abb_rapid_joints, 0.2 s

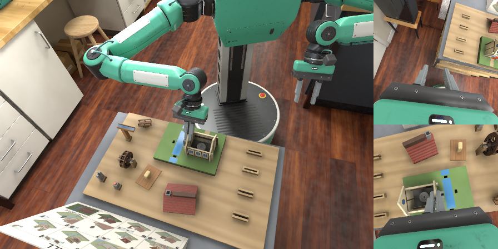R joints 65 64 -70 129 -126 94 87, 517 -324 102, 39 -20 -90, -44 -90 1, 4. L joints 95 39 -91 133 -117 81 77, 494 77 186, 50 -18 -85, -34 -94 0, 40. Torso joints 529. Camera 987 -314 848, -57 -1 -82, 11 99 -9
T_ROB_R: MoveAbsJ [65.3,64.1,-70.2,129.2,-126.1,93.9,86.8], vmax, fine, tool0;
T_ROB_R: g_MoveTo 3.9;
T_ROB_L: MoveAbsJ [95.1,39.1,-90.7,133.1,-116.9,80.6,77.1], vmax, fine, tool0;
T_ROB_L: g_MoveTo 40.1;
Set_torso [529.1];

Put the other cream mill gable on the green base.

T_ROB_R: MoveAbsJ [65.2,64.1,-70.3,129.1,-126.1,93.9,86.9], vmax, fine, tool0;
T_ROB_R: g_MoveTo 13.9;
T_ROB_L: MoveAbsJ [95.2,39.1,-90.7,133.1,-116.8,80.6,77.0], vmax, fine, tool0;
